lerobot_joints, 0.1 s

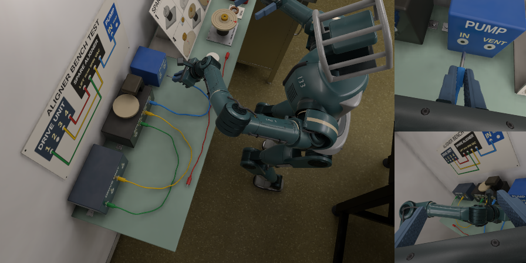R joints 79 31 -18 132 -108 83 59, 371 -63 399, 62 77 -13, 68 -62 -39, 110. L joints 120 20 -126 99 -112 54 88, 589 79 73, 67 -1 -74, -3 -100 -2, 13. Torso joints 318. Base. Camera 312 725 1229, 10 -36 -93, -95 -30 2
{"right_j1.pos": 79.3, "right_j2.pos": 30.8, "right_j3.pos": -18.3, "right_j4.pos": 131.7, "right_j5.pos": -108.3, "right_j6.pos": 82.9, "right_j7.pos": 59.2, "right_grip.pos": 100, "left_j1.pos": 119.8, "left_j2.pos": 19.8, "left_j3.pos": -125.5, "left_j4.pos": 99.2, "left_j5.pos": -111.7, "left_j6.pos": 53.8, "left_j7.pos": 88.3, "left_grip.pos": 12, "t1.pos": 317.5, "forward.pos": 0.0, "left.pos": 0.0, "turn_left.pos": 0.0}

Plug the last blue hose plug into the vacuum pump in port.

{"right_j1.pos": 79.4, "right_j2.pos": 30.8, "right_j3.pos": -18.3, "right_j4.pos": 131.7, "right_j5.pos": -108.3, "right_j6.pos": 82.9, "right_j7.pos": 59.2, "right_grip.pos": 100, "left_j1.pos": 117.7, "left_j2.pos": 19.2, "left_j3.pos": -126.1, "left_j4.pos": 97.4, "left_j5.pos": -113.5, "left_j6.pos": 53.4, "left_j7.pos": 89.6, "left_grip.pos": 0, "t1.pos": 317.6, "forward.pos": 0.0, "left.pos": 0.0, "turn_left.pos": 0.0}
